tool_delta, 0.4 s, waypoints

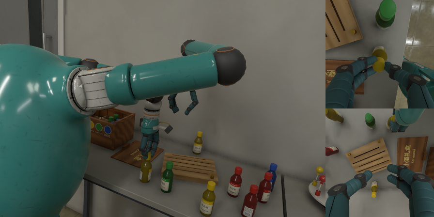R 107 269 886, 0 100 0, -91 0 41, 28, tips 0 -23 145, 12 22 146, -12 22 147. L -5 425 788, 1 100 -1, -42 0 -91, 11, tips 0 15 145, 12 -13 147, -12 -13 146. Base. Camera 541, 4 29 96, 99 -12 0

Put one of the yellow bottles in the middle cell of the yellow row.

R500500500500500500501t500500500i500500500m500500500 L472485445500500500489t500485493i500513495m500511495 B499500500
